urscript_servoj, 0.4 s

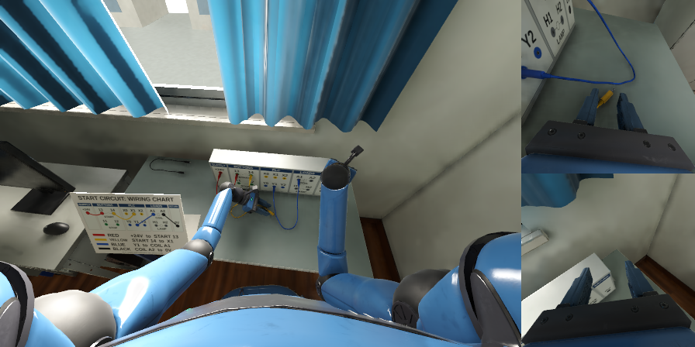R joints 3 5 129 -29 -86 -155, 542 -350 303, 63 -52 -58, -64 -77 0, 60. L joints -11 22 56 56 -84 79, 503 -57 39, -19 -80 -57, -97 22 0, 35. Torso joints 708. Base. Camera 105 -4 847, 61 -3 -79, -5 -100 0
servoj([0.0552, 0.0911, 2.2593, -0.5085, -1.5072, -2.7034]) # right
rq_move(93) # right
servoj([-0.2005, 0.3864, 0.9703, 0.9717, -1.4712, 1.3809]) # left
rq_move(159) # left
set_torso([0.708])
set_base([0.000, 0.000, 0.0000])

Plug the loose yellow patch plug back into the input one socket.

servoj([-0.2291, 0.4552, 0.7930, 0.9750, -1.4215, 1.2736]) # left
rq_move(162) # left
set_base([0.000, 0.000, 0.0001])
